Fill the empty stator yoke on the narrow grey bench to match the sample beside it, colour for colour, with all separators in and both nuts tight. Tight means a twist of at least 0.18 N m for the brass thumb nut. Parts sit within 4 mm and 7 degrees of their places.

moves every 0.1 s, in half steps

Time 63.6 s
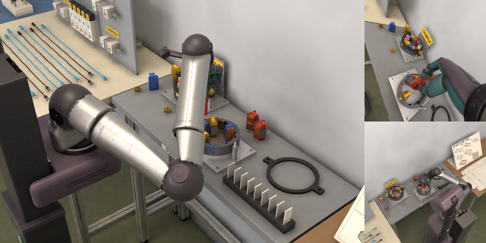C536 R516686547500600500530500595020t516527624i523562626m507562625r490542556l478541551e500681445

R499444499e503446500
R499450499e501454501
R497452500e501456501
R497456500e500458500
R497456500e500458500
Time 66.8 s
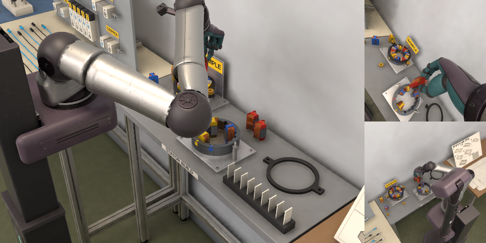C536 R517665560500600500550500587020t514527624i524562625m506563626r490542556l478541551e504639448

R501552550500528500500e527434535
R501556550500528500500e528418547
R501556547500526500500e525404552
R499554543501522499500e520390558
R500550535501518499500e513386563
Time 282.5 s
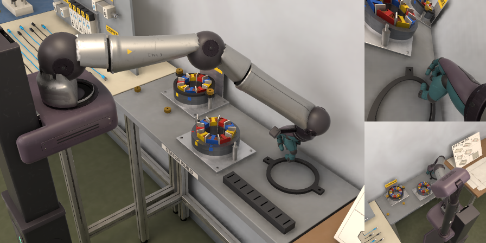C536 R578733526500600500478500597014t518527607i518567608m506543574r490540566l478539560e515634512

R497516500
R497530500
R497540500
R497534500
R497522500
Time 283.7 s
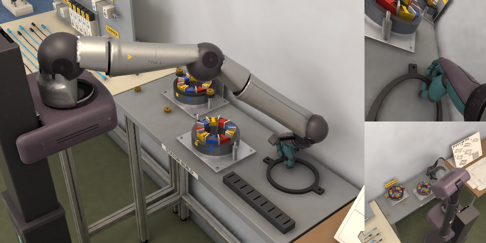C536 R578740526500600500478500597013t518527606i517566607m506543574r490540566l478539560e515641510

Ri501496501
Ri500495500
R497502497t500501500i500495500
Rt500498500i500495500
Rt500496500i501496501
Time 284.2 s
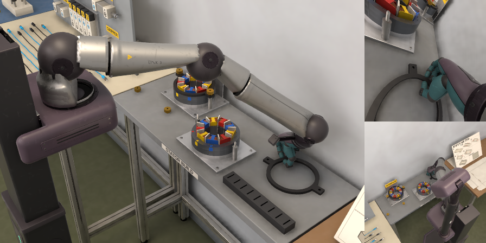C536 R578740527500600501478499597005t518532606i518559607m506543574r490540566l478539560e515641510

Ri501496501
Ri500496500
Ri500496500
Ri500496500
Rt500502500i500499500m500500499r500500499
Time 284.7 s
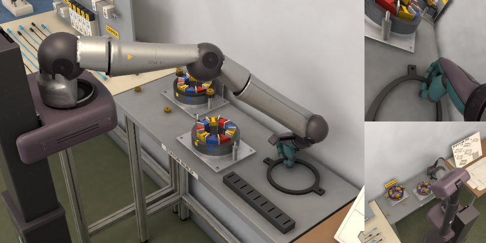C536 R578740527500600501478499597005t518528606i519553607m506543574r490540566l478539560e515641510

Rt501507498i501496498m500500497r500500497l501500498
Rt501511497i502493496
Rm500500497r500500497l501501497
Rt500508496i501490495m500500497r500500497
Rm500500497r500500497l501500498
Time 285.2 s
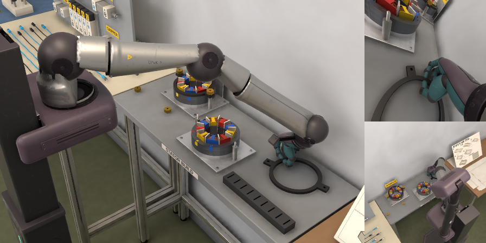C536 R578740526500600501478499597000t518533606i520554608m506543570r490540562l479540556e515641510

Rm500500497r500500497l500500498
R497500500m500500497r500500497l500500498
R497492500
R497476500m500500497r500501497l500501498
R497454500
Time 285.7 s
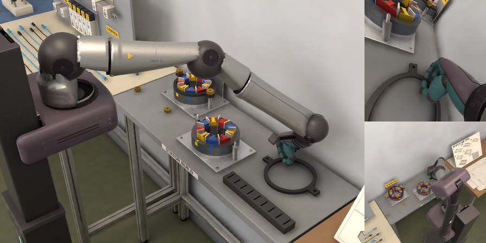C536 R578738526500600501478499597001t519533607i519554608m506544565r490540558l478541553e515640510

R499426499
R499404499m500501498r500501499l500501498
R496388502499500499500
R492380503
R468394520500502500500i502489493m500501499r500501499e480394541
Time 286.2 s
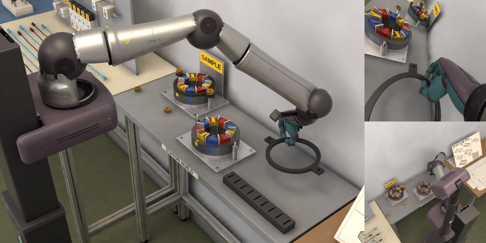C536 R578717527501600500478500598001t519533607i519554608m506545563r490541557l478542551e514622517

R434424543499504501500e465392560
R403458566499506501500
R382482580497508500500
R374494583497508500500
R373498585497508500500
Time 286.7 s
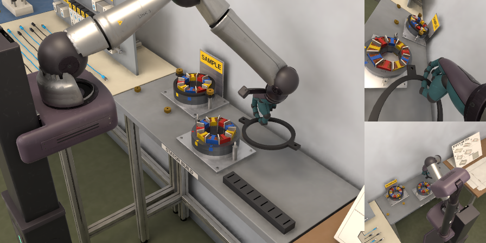C536 R557710541501600499483501599001t518533607i521554608m506545562r490542556l478542551e504600532

R371498583499508501500
R374498583499508501500
R377498580499508501500
R385498577
R406508560500504500500
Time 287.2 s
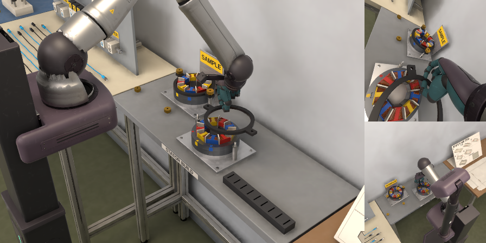C536 R533710558500600499488501599001t518533607i521554608m506545562r490542556l478542551e489587544

R434524540500504500500
R463536520
R484538509
R496528502
R499514499
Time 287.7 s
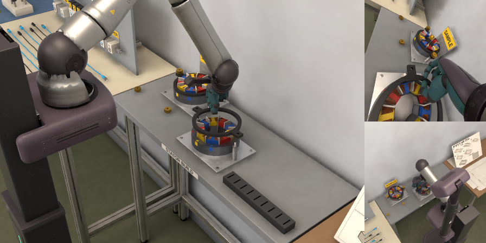C536 R525716564500600499490501599001t518533607i521554609m506545562r490542556l478542551e487589548

hold
hold
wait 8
R501498496
hold
hold
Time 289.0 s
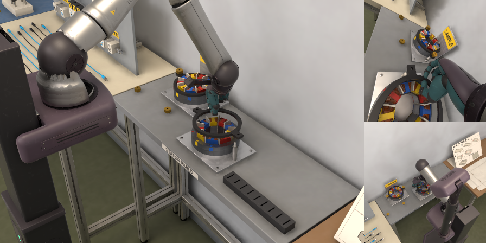C536 R525717564500600499490501599001t518533607i521554609m506545562r490542556l478542551e488589548

Rt501506496i500489492r499501500
hold
hold
R501502499501500499500
R501504499503502497500
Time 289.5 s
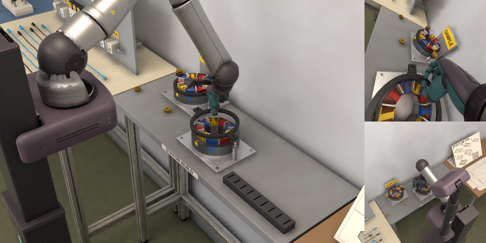C536 R525717564501600499490501600001t519533607i520554608m506545562r490543556l478542551e488589548

R501508499504502498500
R501506499
R501504499503502500500
hold
hold
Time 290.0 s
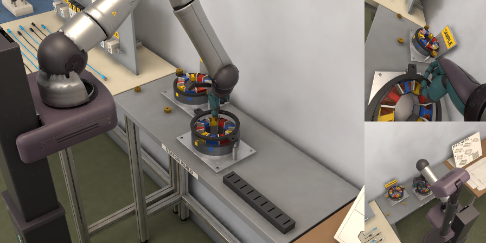C536 R525718564501600501492499600001t519533607i520554608m506545562r490543556l478542551e489590547

hold
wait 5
R497498497500496503500
R497500497500492506500
R499500499499490507500
R499498499499490507500
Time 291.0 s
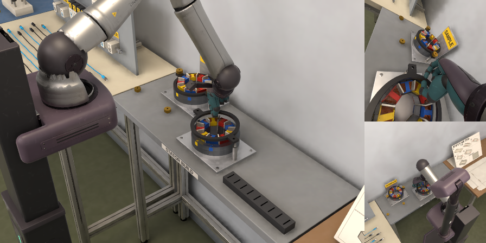C536 R525718564499600501488498599001t519533607i520554608m506545562r490543556l478542551e490591547

R499498499
hold
hold
R500498497501500501500
hold
